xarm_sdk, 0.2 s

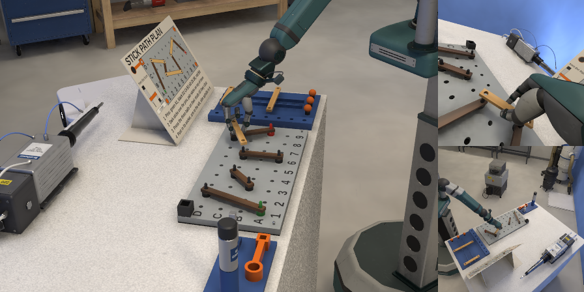R 96 720 982, -20 9 -98, 35 94 2, 5, tips 16 32 124, 16 60 126, 6 45 63. Base. Camera -1162 1550 1774, 75 -45 -49, -54 -84 -4
arm.set_servo_cartesian([95.9, 720.4, 981.8, 179.1, -12.6, 159.5])
arm.set_gripper_position(48)
arm.move_thumb(15.9, 32.2, 124.4)
arm.move_index(15.9, 60.2, 125.9)
arm.move_middle(6.4, 45.0, 63.0)
base.move(0.0, 0.0, 0.0)

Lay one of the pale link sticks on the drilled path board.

arm.set_servo_cartesian([95.9, 719.8, 978.6, 179.0, -12.7, 159.5])
arm.set_gripper_position(0)
arm.move_thumb(17.0, 42.2, 121.5)
arm.move_index(17.4, 49.5, 122.7)
arm.move_middle(6.3, 45.0, 62.9)
